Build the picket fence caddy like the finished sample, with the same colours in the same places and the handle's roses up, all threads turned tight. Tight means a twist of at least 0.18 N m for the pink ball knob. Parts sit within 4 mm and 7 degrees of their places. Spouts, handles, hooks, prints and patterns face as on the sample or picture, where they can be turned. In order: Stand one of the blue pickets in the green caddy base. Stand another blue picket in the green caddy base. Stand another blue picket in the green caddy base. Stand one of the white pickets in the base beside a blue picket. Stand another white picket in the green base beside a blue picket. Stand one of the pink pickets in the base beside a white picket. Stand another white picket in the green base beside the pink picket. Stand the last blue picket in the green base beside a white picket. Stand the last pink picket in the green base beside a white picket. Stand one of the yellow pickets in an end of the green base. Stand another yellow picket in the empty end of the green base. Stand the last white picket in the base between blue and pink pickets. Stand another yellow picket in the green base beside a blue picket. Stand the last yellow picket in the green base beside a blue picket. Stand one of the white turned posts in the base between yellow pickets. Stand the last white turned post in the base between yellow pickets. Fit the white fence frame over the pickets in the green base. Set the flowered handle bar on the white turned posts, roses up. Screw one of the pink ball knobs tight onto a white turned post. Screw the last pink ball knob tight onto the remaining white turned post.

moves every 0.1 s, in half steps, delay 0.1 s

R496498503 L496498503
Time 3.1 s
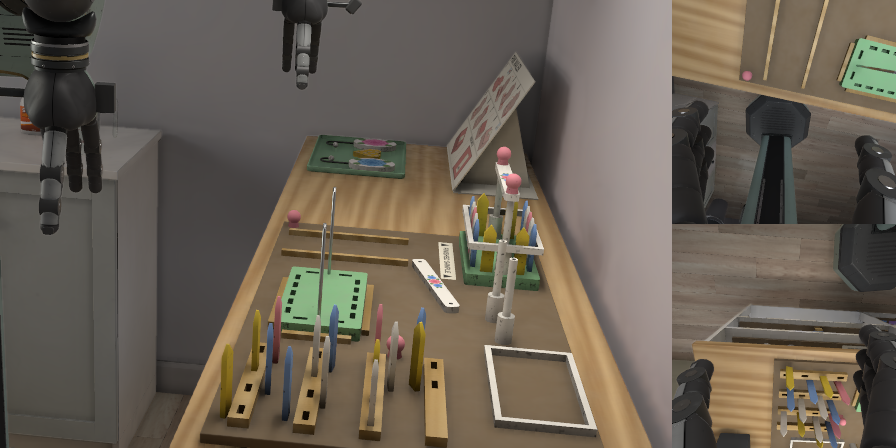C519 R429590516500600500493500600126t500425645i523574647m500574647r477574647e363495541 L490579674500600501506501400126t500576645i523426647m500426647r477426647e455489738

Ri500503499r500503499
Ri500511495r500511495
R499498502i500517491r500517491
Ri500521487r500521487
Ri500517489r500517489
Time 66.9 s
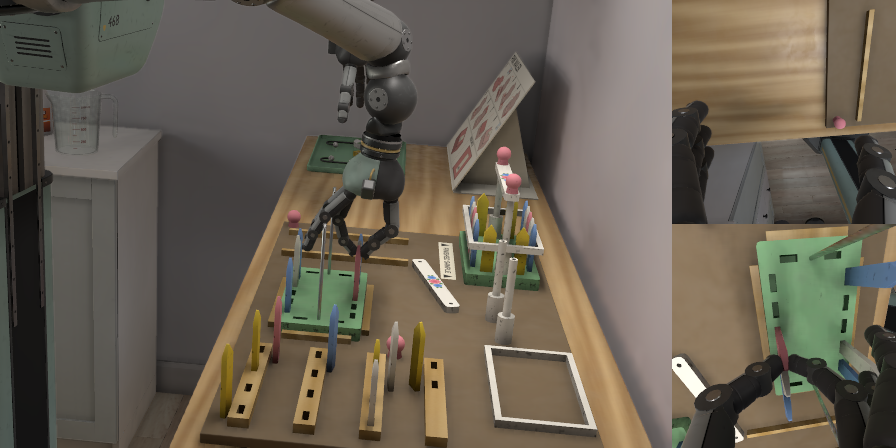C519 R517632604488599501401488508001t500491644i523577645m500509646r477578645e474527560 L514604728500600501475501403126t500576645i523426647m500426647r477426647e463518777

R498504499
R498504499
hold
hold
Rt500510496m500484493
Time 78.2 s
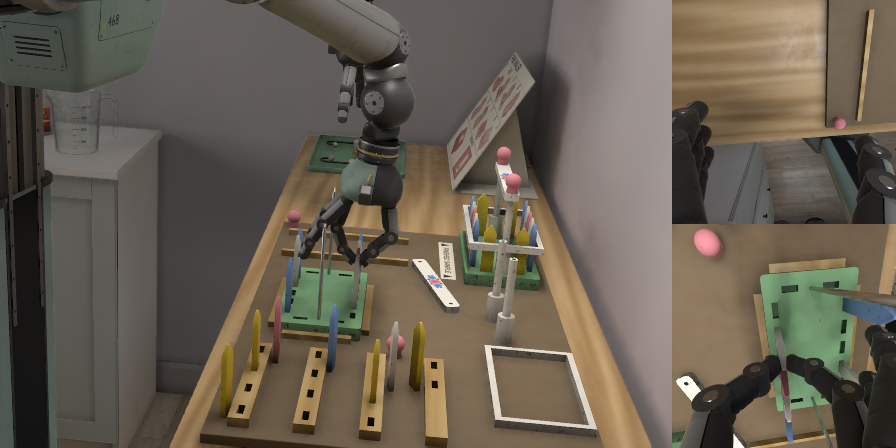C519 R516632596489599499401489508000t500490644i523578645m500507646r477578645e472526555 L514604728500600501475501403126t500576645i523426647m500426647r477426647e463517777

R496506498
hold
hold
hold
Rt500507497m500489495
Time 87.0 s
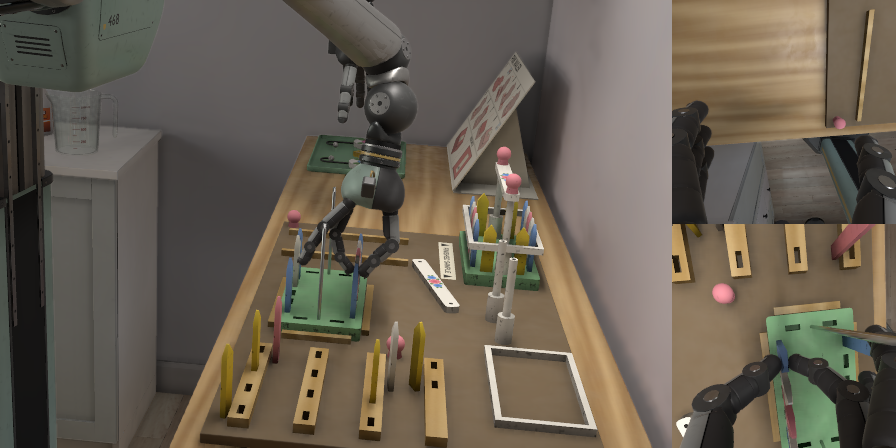C519 R515633588485596475401488511005t500488645i523578645m500511646r477578645e476521570 L514604728500600501475501403126t500576645i523426647m500426647r477426647e463517777

R497430501t500489500i500514492m500510500r500514492
R495406497t500492500i500519488m500507500r500516491
R484402484503500499500i500515490r500515490
R468418466507500499500i500511492r500512491e461438447
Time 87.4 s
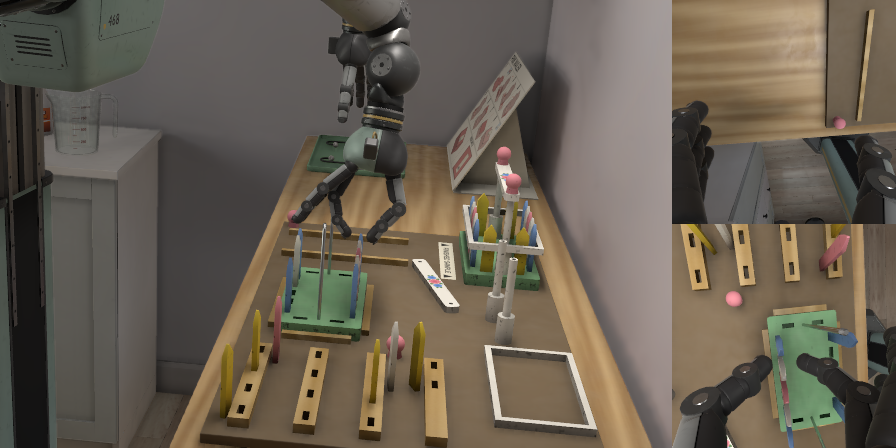C519 R515617587486596476401488511022t500480645i523592637m500520646r477593637e474512568 L514604728500600501475501403126t500576645i523426647m500426647r477426647e463517777

R449452440514498499500i500507494r500505495e447456409
R432488421519498499500r500504497e437482383
R426524418520498497500i500503498r500504496e433508381
R431550426518498496500r500503498
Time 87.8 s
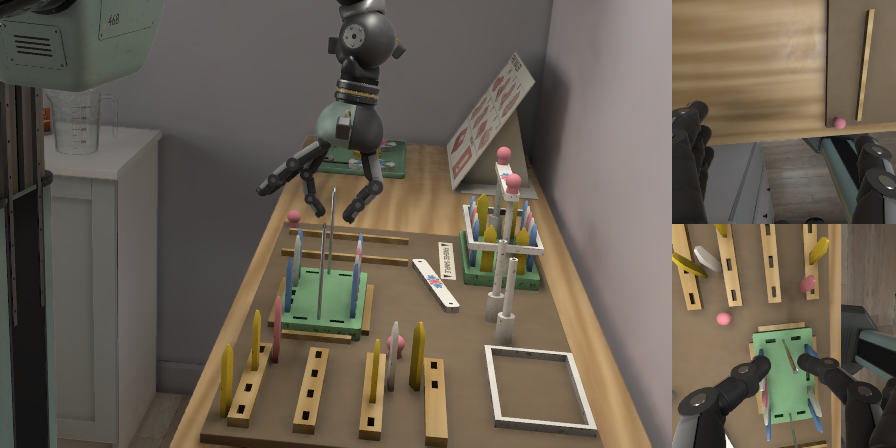C519 R504609575488598486401489508024t500479645i523601630m500520646r477598633e462503548 L514604728500600500475500403126t500576645i523426647m500426647r477426647e463517776

R436568433517498498500r500504496e444554403
R444572440514498499500e449568415
R455562450512498500500r500503497e457558437
R466544466509498500500e468544459
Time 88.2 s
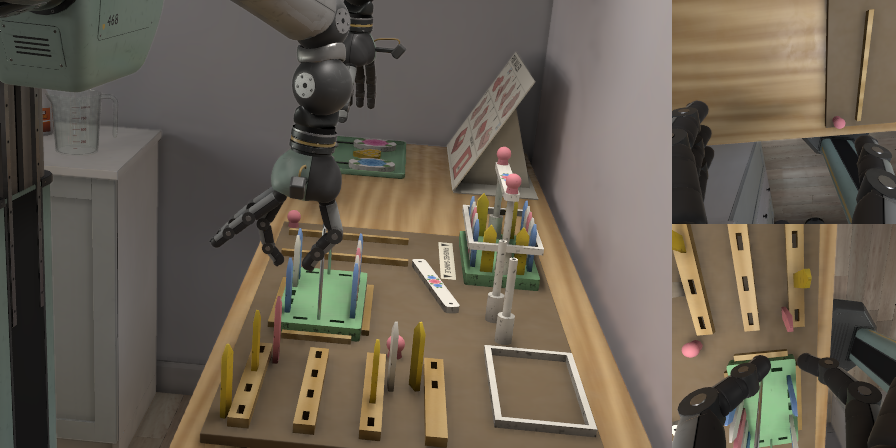C519 R491623561489599498401489505024t500479645i523602629m500520646r477601630e449512527 L514604728500600501475501403126t500576645i523426647m500426647r477426647e463517777

R482522483
R492506493
hold
hold
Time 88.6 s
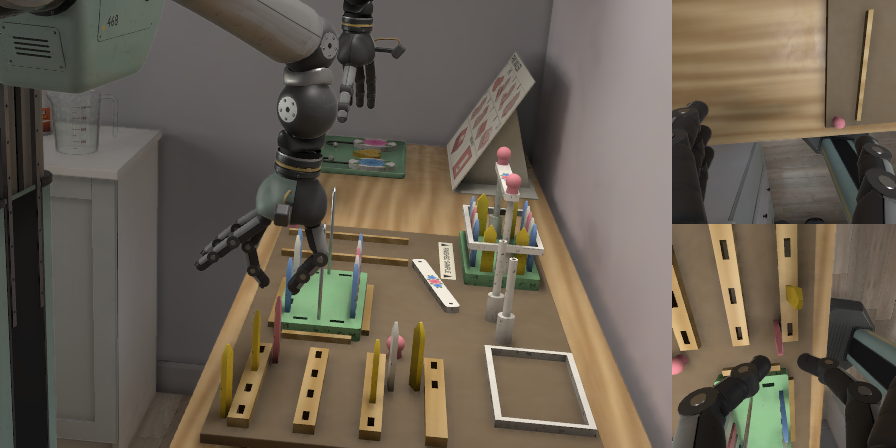C519 R488628558489599501401489504024t500479645i523602629m500520646r477602629e444518521 L514604727500600501475501403126t500576645i523426647m500426647r477426647e463518777

R498510499500502500500t500501500m500499500
R496522498500504500500t500505500m500496500
R495528497
R496526498m500496500e507526499
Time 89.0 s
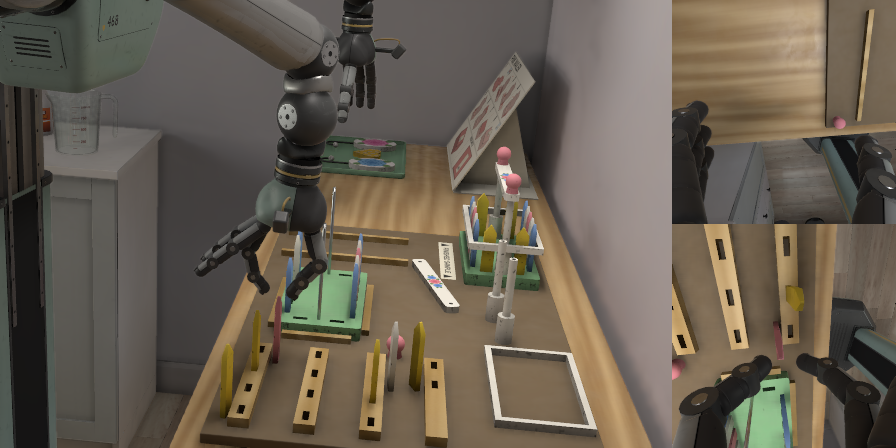C519 R488631558489599501401489506020t500481645i523602629m500518646r477602629e444519521 L514604728500600501475501403126t500576645i523426647m500426647r477426647e463518777

R498520499t500505500m500496500e501526494
R497510501m500496500e500520496
R498504499t500504500m500496500e501512498
Rt500504500m500496500
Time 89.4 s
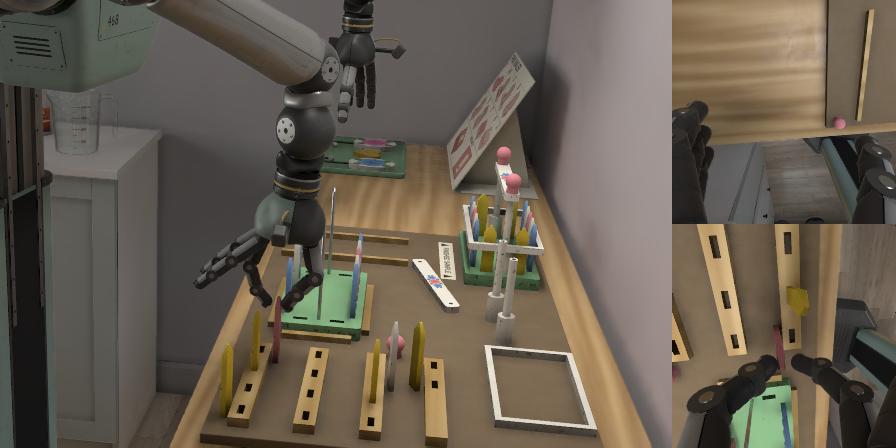C519 R488635558489599501401489506010t500485645i523602629m500514646r477602629e445524520 L514604728500600501475501403126t500576645i523426647m500426647r477426647e463517777

Rt500504500m500496500
Rt500504500m500496500
Rt500505500m500495500
Rt500504498m500493497r500499501
Rt500509495i500496503m500485492r500495504
